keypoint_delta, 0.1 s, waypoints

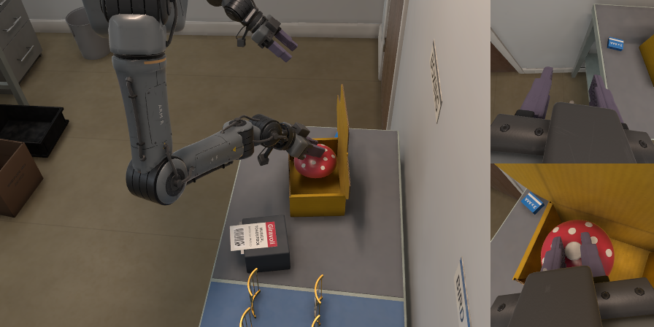R 102 1020 1033, 65 68 34, 46 0 -89, 24. L 54 953 1403, 71 65 -27, -36 0 -93, 51. Base. Camera 1142, -6 72 70, 100 9 0

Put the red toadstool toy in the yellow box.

R499535500504499493497499506 L500500501500499499500500499 B500500500
